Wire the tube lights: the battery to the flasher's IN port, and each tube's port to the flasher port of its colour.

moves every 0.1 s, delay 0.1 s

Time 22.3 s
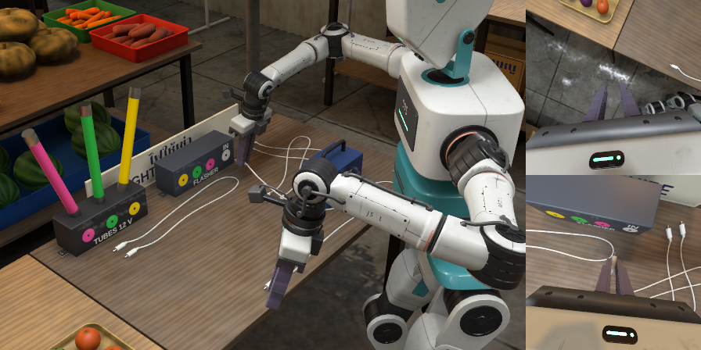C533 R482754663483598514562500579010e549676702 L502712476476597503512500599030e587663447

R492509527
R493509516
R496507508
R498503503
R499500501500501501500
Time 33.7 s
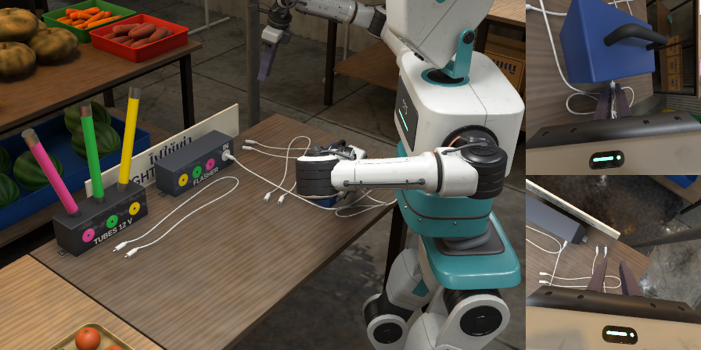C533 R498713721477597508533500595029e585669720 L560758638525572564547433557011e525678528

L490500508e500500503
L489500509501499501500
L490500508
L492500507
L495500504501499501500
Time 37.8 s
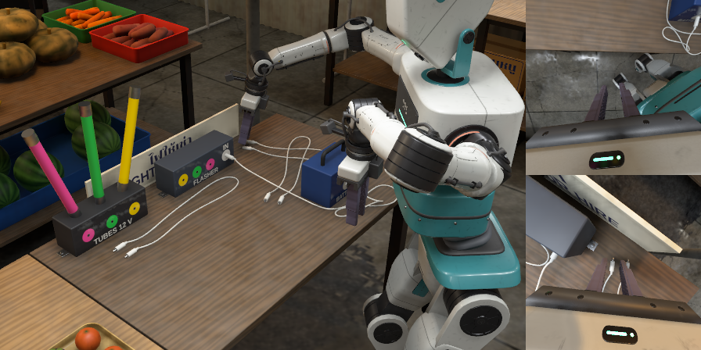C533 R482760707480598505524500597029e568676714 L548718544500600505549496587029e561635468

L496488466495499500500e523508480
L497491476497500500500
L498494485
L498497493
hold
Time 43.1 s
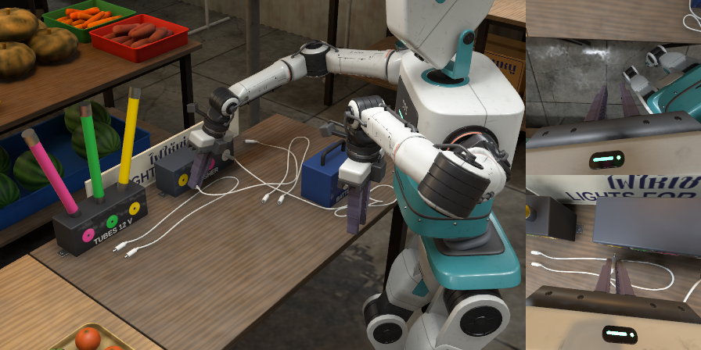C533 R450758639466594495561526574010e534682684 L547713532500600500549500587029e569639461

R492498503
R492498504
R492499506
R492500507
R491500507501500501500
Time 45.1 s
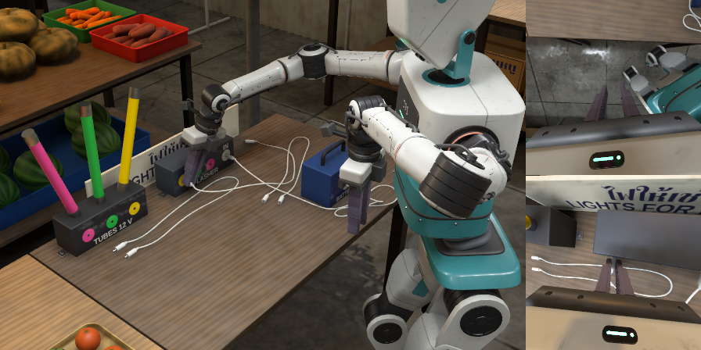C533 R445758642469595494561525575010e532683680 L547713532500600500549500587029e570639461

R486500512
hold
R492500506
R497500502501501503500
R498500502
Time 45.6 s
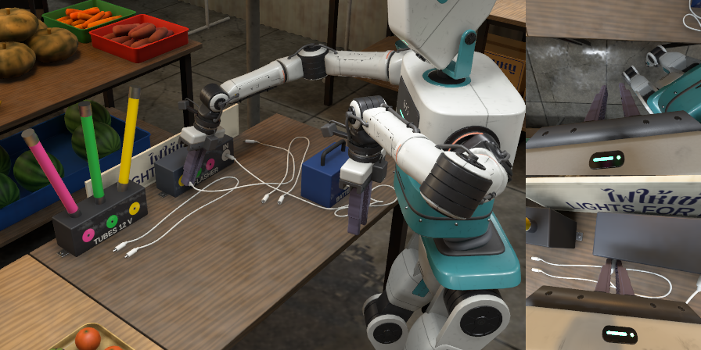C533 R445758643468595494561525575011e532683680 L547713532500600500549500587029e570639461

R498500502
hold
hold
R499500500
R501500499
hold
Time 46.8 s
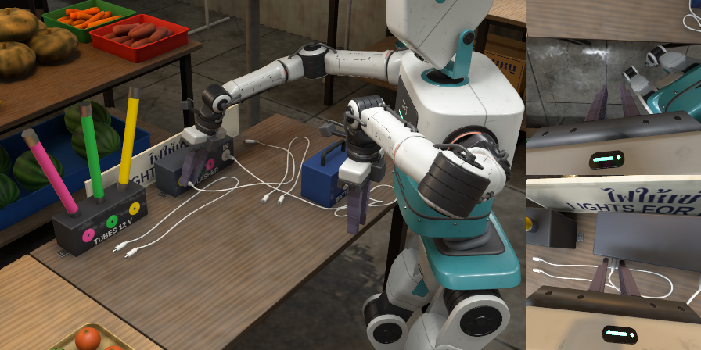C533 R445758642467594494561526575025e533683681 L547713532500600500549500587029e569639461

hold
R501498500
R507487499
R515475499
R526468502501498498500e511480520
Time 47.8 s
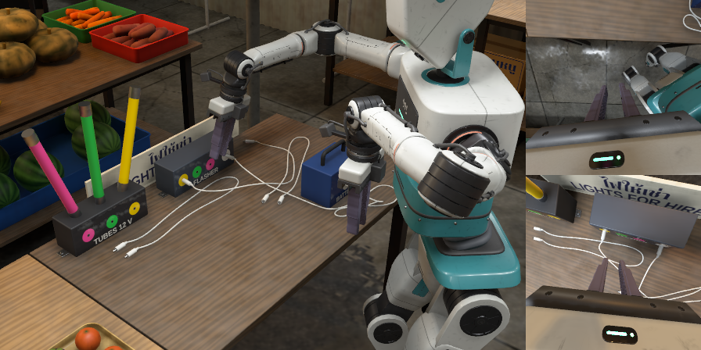C533 R472733646481598494550515585029e543670697 L547714532500600500549500587029e569639461

R550465509505486488500
R548466509505488489500
R542470508504491491500
R534476507502494493500
R523483505501497496500
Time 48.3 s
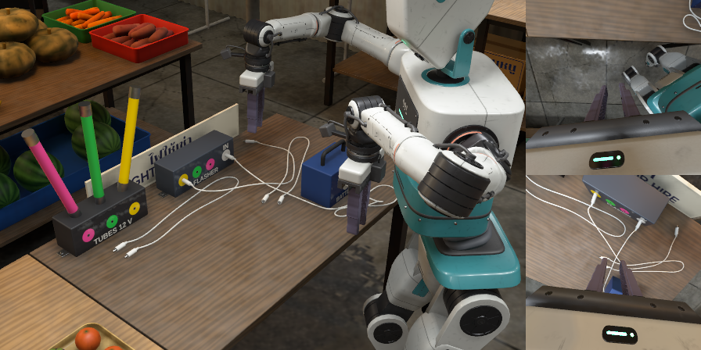C533 R494717650497600499534502594029e549664701 L547713532500600500549500587029e569639461

R515489503
R508495501500499498500
hold
hold
hold
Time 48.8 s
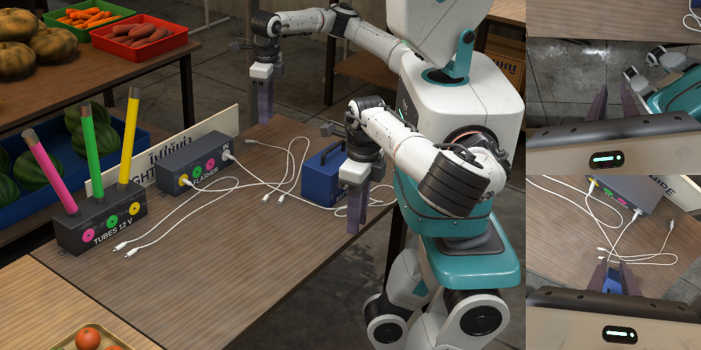C533 R499713651500600500532500595029e551662703 L547713532500600500549500587029e569639461

hold
B500500496
B500500490
B500500482
B500500475
R500500501 B500500468
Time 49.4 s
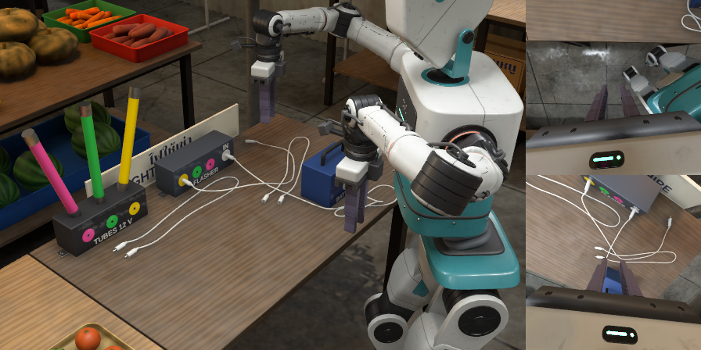C533 R502713656500600500536500593029e557662706 L545713535500600500552500585029e563639463

L500500501 B500500461
B500500455
R500500501500501500500 B500500449
B500500444
R501500500 B500500438
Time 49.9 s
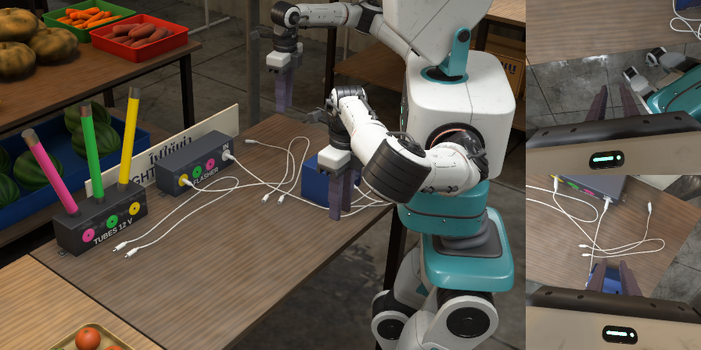C533 R516713674500600500552500586029e581662715 L537714547500600500566500575029e542639474

Re501497500 B500500434
B500500430
B500500426
B500500423
R500500501 L500500501 B500500421
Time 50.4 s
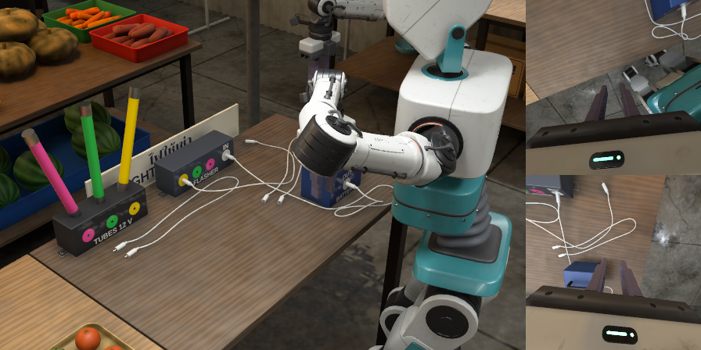C533 R544713696500600500573500569029e618661719 L531714569500600500583500555029e515639498

B500500419
B500500418
B500500417
B500500418
B500500419
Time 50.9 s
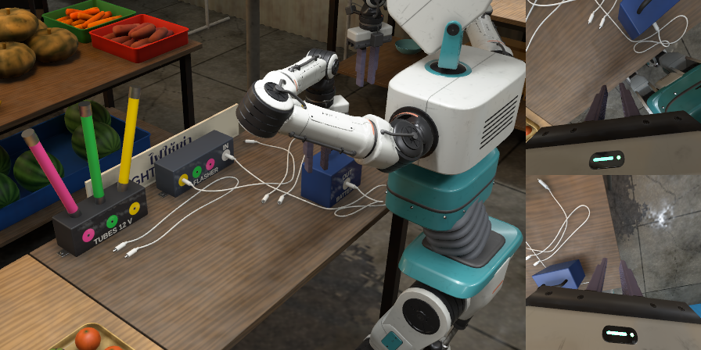C533 R582713713500600500590500543029e660661710 L530714595500600500596500527029e493639533

B500500420
B500500422
B500500426
B500500430
B500500433
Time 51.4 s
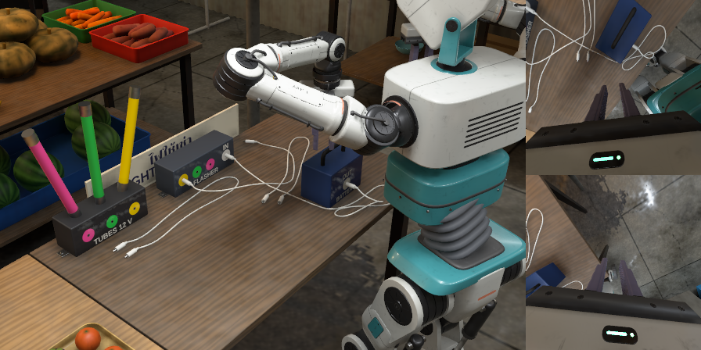C533 R622713716500600500599500514029e695661691 L537714619500600500600500497029e484639570

B500500437
B500500443
B500500448
R499500500 L499500499 B500500454
B500500461
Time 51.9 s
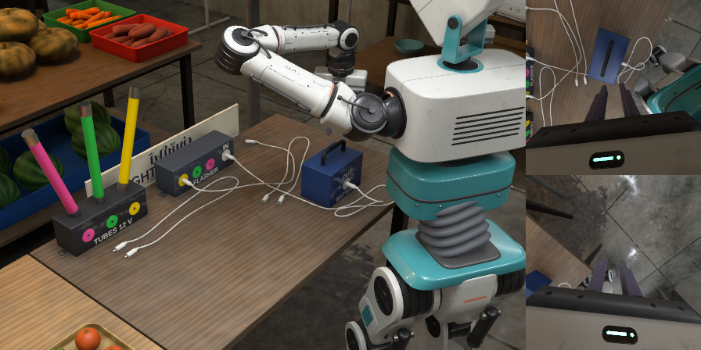C533 R649713711500600500600500494029e713661675 L546714634500600500597500477029e483639594

B500500467
B500500474
B500500481
R499500500 B500500489
B500500495
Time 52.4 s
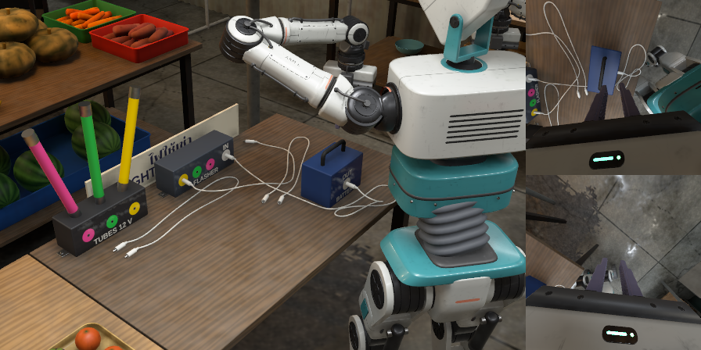C533 R664713706500600500598500481029e723661662 L553713642500600500594500465029e486639609

R499500500
hold
hold
hold
L492505509500499500500
L483511519500496500500
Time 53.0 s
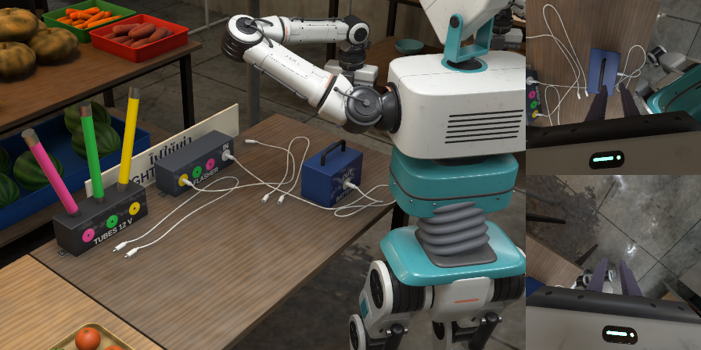C533 R664713706500600500598500481029e723661662 L553714643500600500594500465029e485640609

L474516529501490500500
L469519535502483500500
L466521538503475500500
L465522539504469500500e495511497
L464522540505467501500
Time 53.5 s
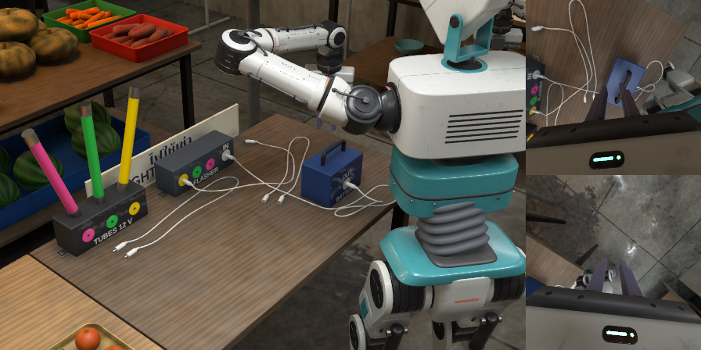C533 R664713706500600500598500481029e723661662 L537724660501600503600500495029e481649608

L464521540505466501500e498513506
L465522540505465502500e500513511
L465522540505465502500e504508516
L465521540504466503500e507504520
L465521541504466503500e508508523
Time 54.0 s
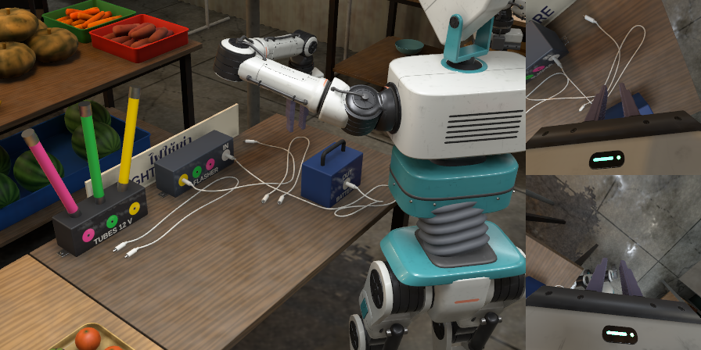C533 R664713706500600500598500481029e723661662 L517736681494600508582500557029e482653615

L465522541504465503500e509513526
L465521540503465504500
L465521540503467504500
L466521540503469504500
L468520538502475503500
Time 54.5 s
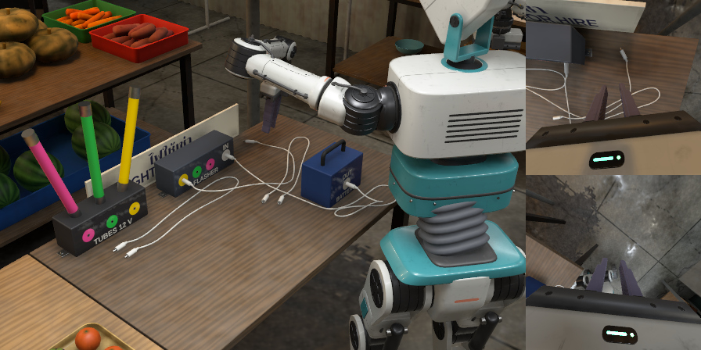C533 R664714706500600500598500481029e723661662 L497748703483598505532501595029e490661632

L472518535502483502500
L478517527502491502500
L485517520501496501500
L492515512
L498512505
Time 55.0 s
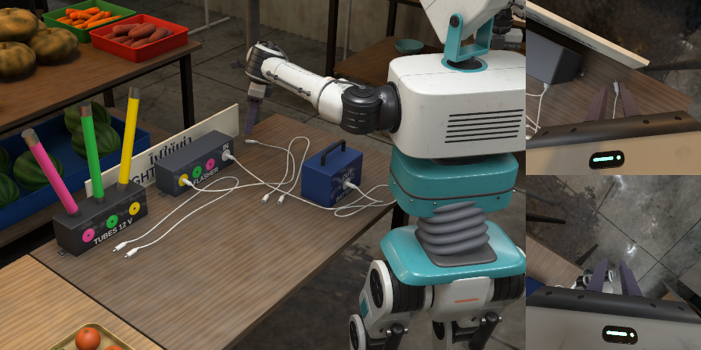C533 R664713706500600500598500481029e723661662 L485758717480598501510501600029e501671645

L501506501
L501502500
hold
hold
hold
L506509499e502500502
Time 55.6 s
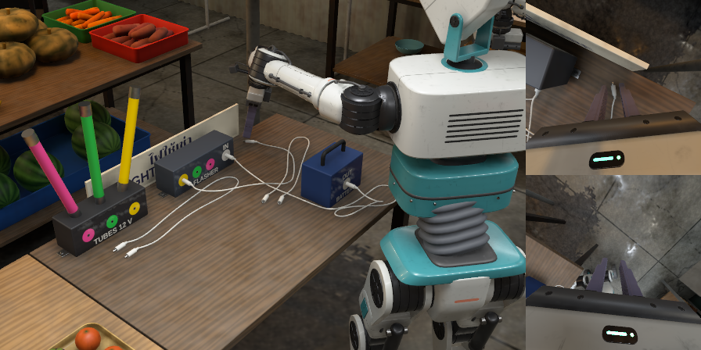C533 R664713706500600500598500481029e723661662 L485760718480598502510500600029e501672645

L510517498
L508518499500500501500
L504514500
L501509500
hold
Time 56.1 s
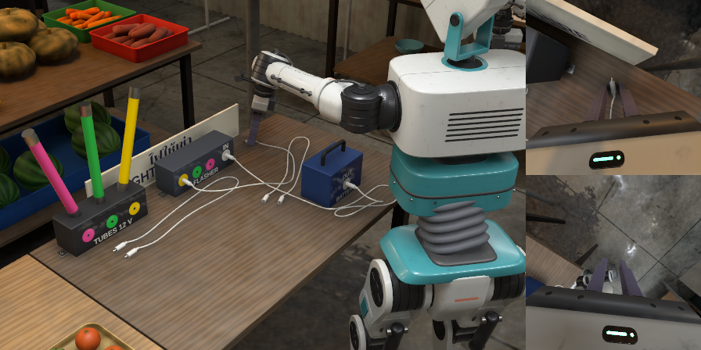C533 R664714706500600500598500481029e723661662 L488768717479598502510500600029e502674646

L499502500
hold
hold
L499502500500500500472
hold
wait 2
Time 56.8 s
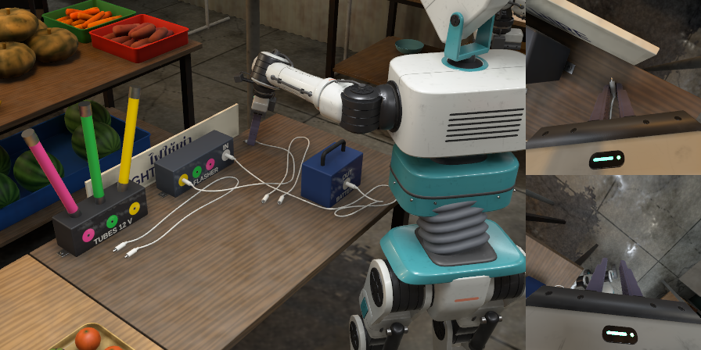C533 R664713706500600500598500481029e723661662 L488768717479598502510500600011e502674646

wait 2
L500495499
L501483498
L505476491
L512479479500501500500e482477482
L514484466500502500500e476476473
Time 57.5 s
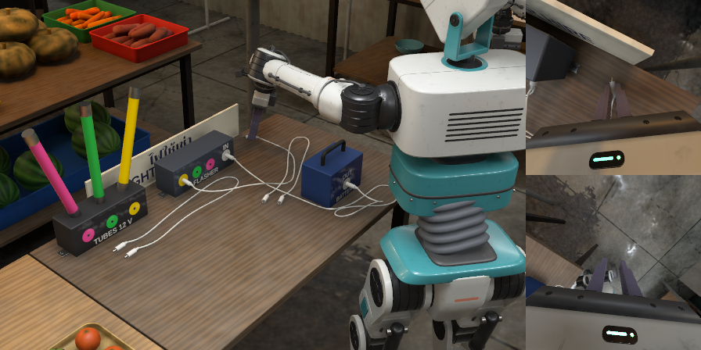C533 R664714706500600500598500481029e723661662 L489762715479598502510500600011e499670643

L513487456499503499500e473482467
L508489451499504499500e470495460
L500491448499506500500
L491493449499507500500
L484494451499507500500
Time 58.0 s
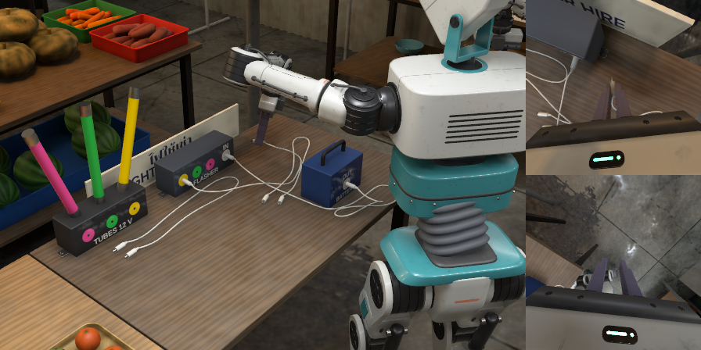C533 R664713706500600500598500481029e723661662 L494755692479598505517499598011e484663623

L478496452499508500500
L474497455499508500500
L470498457499507500500
L467499459499507500500
L466500460499508500500
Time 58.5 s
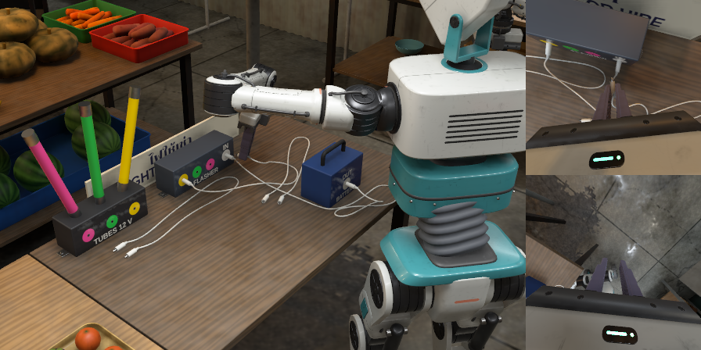C533 R664713706500600500598500481029e723661662 L482752666480598508532499595010e474668591

L465500461500508501500
L465500461500508501500
L465499461499508501500
L465500461499508501500
L465500462500507501500
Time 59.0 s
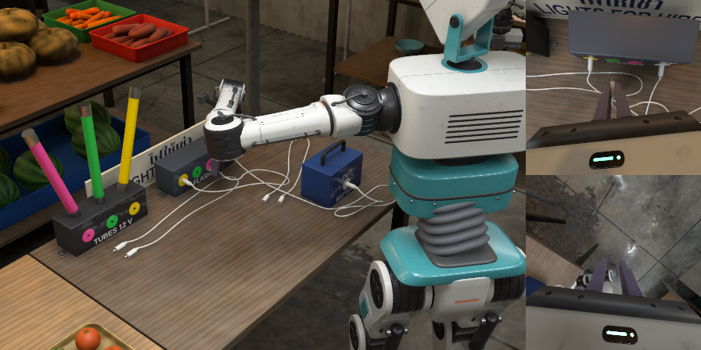C533 R664713706500600500598500481029e723661662 L461752642481598511547499588010e480681558

L465500462500507501500
L465500461499508500500e515510474
L465500461499508500500e514509478
L465501462500507501500e513507481
L465503463500506501500e510504486
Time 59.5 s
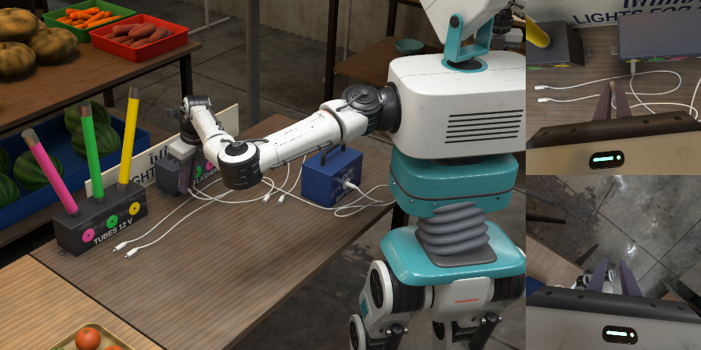C533 R664713706500600500598500481029e723661662 L441752621483598514559499581010e488686544

L464504464500504501500e506503492
L465506469499502501500
L469509476
L476510484
L484510493
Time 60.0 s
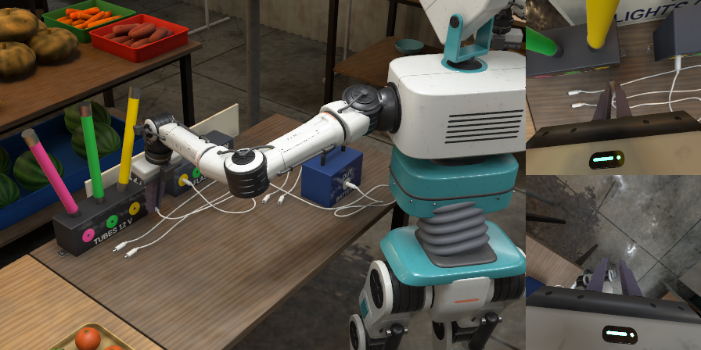C533 R664714706500600500598500481029e723661662 L423756604483598514563500577010e489686543

L492507499
L497503501
hold
hold
hold
hold
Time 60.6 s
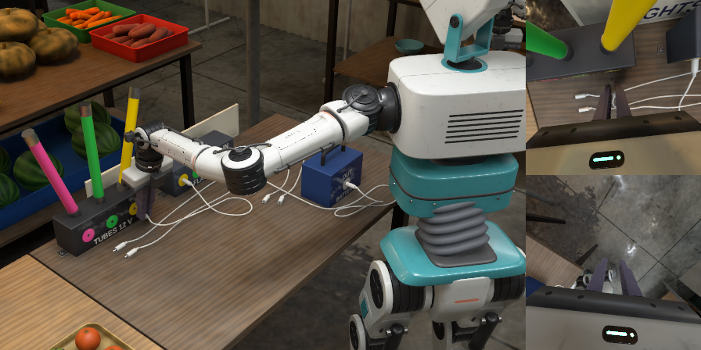C533 R664713706500600500598500481029e723661662 L420758603482597514563500577010e488686544

L499500504
L497500508500501500500
L495500509
L493500507
L492500507501500500500
L491499508502500501500
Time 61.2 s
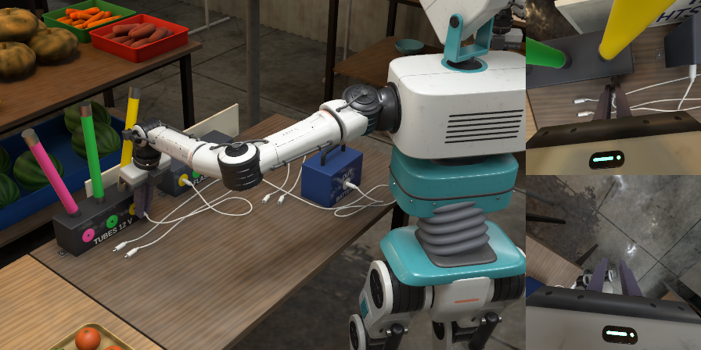C533 R664713706500600500598500481029e723661662 L418758606483598514564500577011e485685548

L489500510
L487500511
L488500510
hold
L494500505
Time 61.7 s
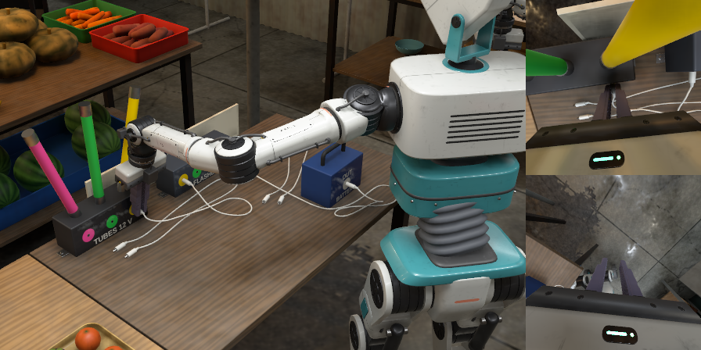C533 R665713706499600500598500481029e723661662 L416758608485598513564499577011e483684551

L498500502502500503500e504504493
L500500500501500502500e504505494
L502500500e503504496
L502500500
hold
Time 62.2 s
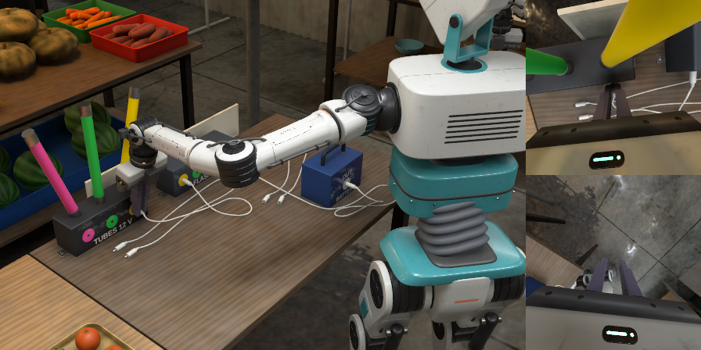C533 R664713706500600500598500481029e723661662 L416758608482597514564500577011e485685549

hold
hold
L502499499500501499516
hold
L502499499500500500500
hold
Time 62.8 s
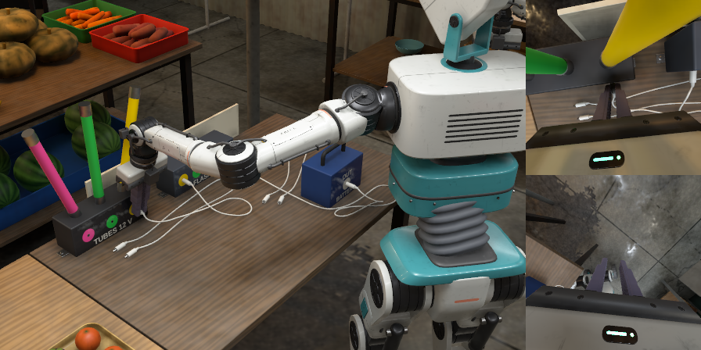C533 R664713706500600500598500481029e723661662 L416758608482597515564500577011e485685549

hold
L500501500
L502495498
L506483494
L510480488500497500500
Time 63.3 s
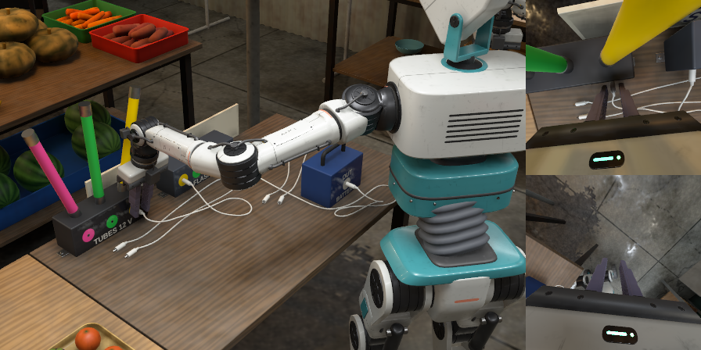C533 R664713706500600500598500481029e723661662 L417756607482597515564500577027e486685547

L510485481500490499500
L509493478501481499500
L507500478501473499500e510505487
L505503478501467498503e509507490
L504503478502464498500e507504492
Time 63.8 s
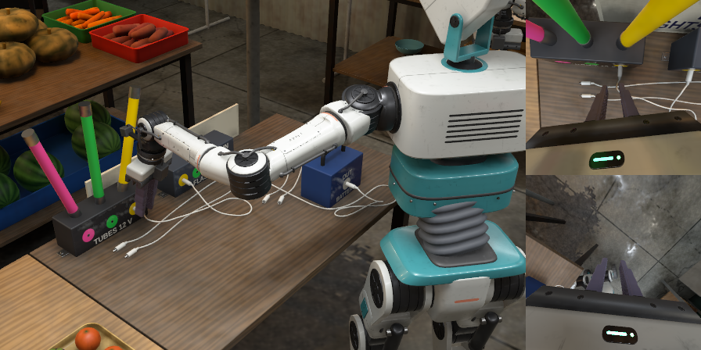C533 R664714706500600500598500481029e723662662 L422751596479597509535498594027e492687539

L502504477502463499500e506505494
L499504477502462500500
L494505480502462500500
L487505484502463500500
L482504490502464500500
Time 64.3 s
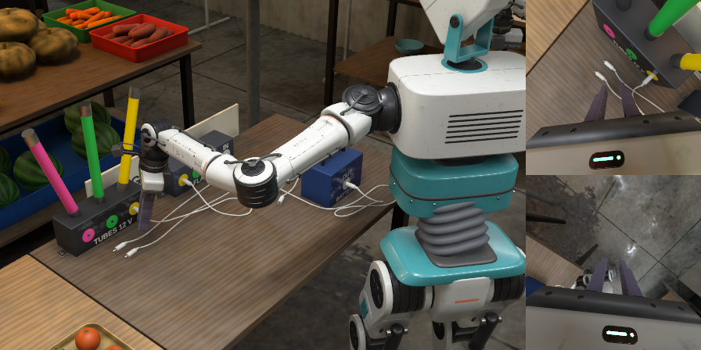C533 R664713706500600500598500481029e723661662 L421753584478597498465494594030e493688538

L480504495502465501500e485501520
L479506499501470501500e485502523
L477509500501478501500e484497524
L480511500500487501500e488496519
L488511500
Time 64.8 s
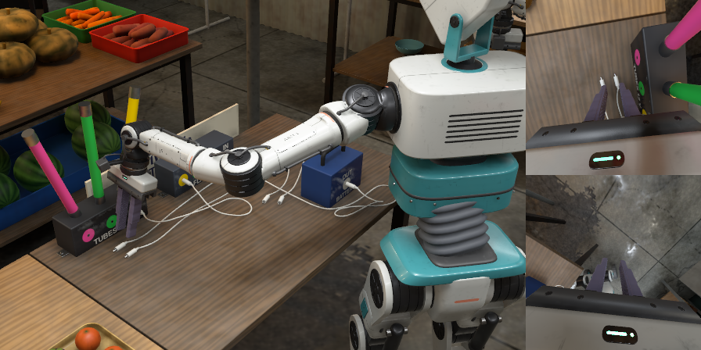C533 R664713706500600500598500481029e723661662 L411756582481598489423492564030e486688548

L494508500
L498504500
hold
hold
hold
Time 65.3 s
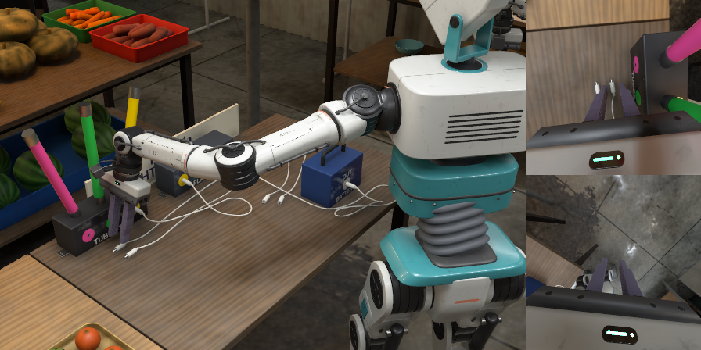C533 R664713706500600500598500481029e723662662 L407760582481597488421491560030e484687551

hold
L501509501501499500500
L502518502
L501518501500499500500
L501512501
L501507501
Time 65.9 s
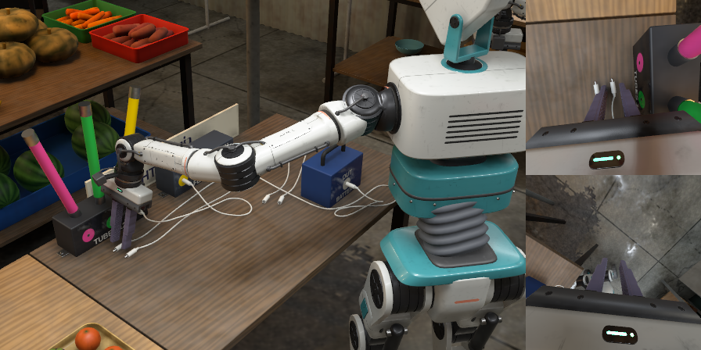C533 R664713706500600500598500481029e723662662 L408766583481597488420491559030e484688552

hold
L500501500
hold
hold
L499501500500500500471
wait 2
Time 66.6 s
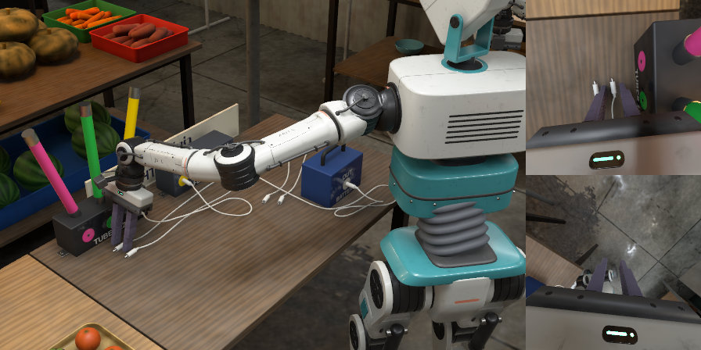C533 R664714706500600500598500481029e723662662 L408767583481597488420491559030e484689552

hold
L500501500
hold
L501494499
L501482499
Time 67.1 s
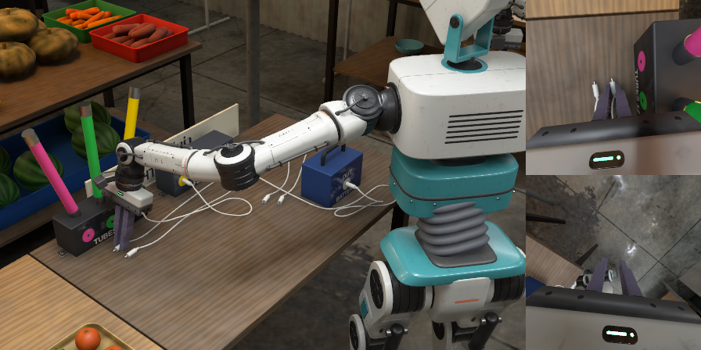C533 R664713706500600500598500481029e723662662 L408766583481597489420491559011e484688552

L504477496499505499500
L508481490498514498500
L510487486496523497500
L510490485494531495500e510499485
L509491485493536495500e510500486
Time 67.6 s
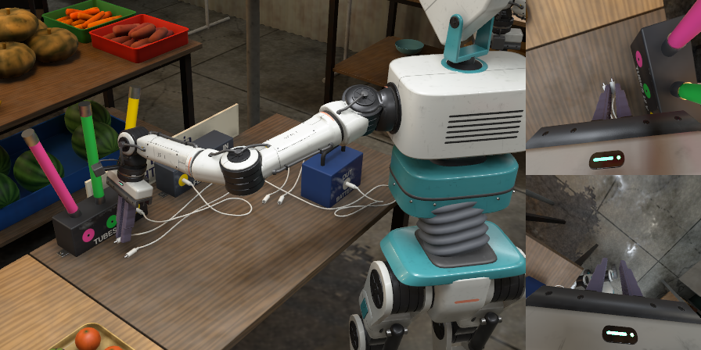C533 R664713706500600500598500481029e723661662 L412757577481598490443498582011e488687544

L508491485492537497500
L503491485492537498500
L496491486492537499500
L489492491492537500500
L485495496492537501500
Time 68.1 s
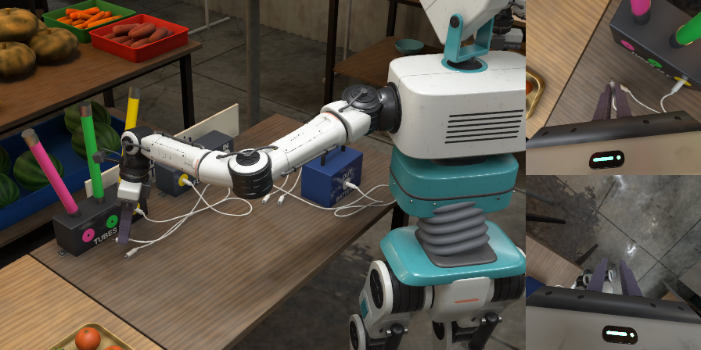C533 R664713706500600500598500481029e723661662 L412752570477597489511513599011e492684538

L481498501492536503500e498499502
L480500503493535504500
L478504505495528503500
L476509507497518503500
L479512509498509502500
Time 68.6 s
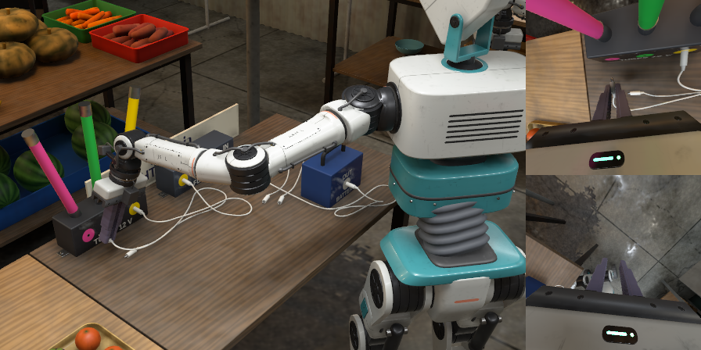C533 R664713706500600500598500481029e723661662 L402753571468595494558524578011e490683540

L486511507
L493508504
hold
hold
hold
